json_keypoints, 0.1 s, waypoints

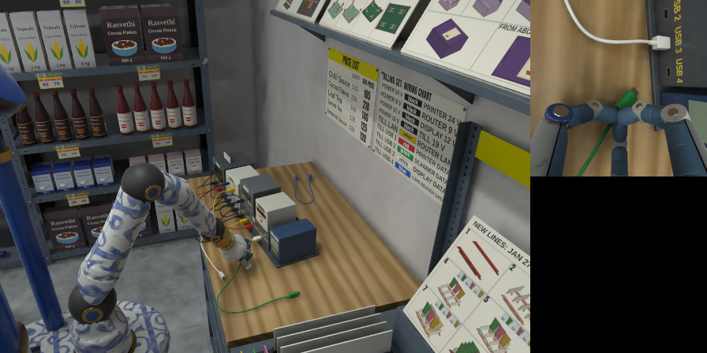R 540 166 879, 51 28 -81, 77 -57 29, 1, tips 0 -9 133, 6 3 131, -7 6 133. Base. Camera 119 -898 1790, 38 80 -46, 90 -43 -2
{"arm": {"points": [478.6, 132.9, 976.3, 532.1, 172.3, 875.8, 547.9, 160.6, 881.7], "thumb": [0.0, -9.4, 132.9], "index": [5.6, 2.7, 130.9], "middle": [-7.1, 5.8, 133.4]}, "base": [0.0, 0.0, 0.000]}

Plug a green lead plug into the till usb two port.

{"arm": {"points": [479.0, 150.3, 995.2, 532.0, 188.4, 894.0, 547.4, 177.0, 899.7], "thumb": [0.0, 0.0, 126.3], "index": [-3.9, -2.3, 123.4], "middle": [5.9, -2.7, 122.4]}, "base": [0.0, -0.3, 0.000]}
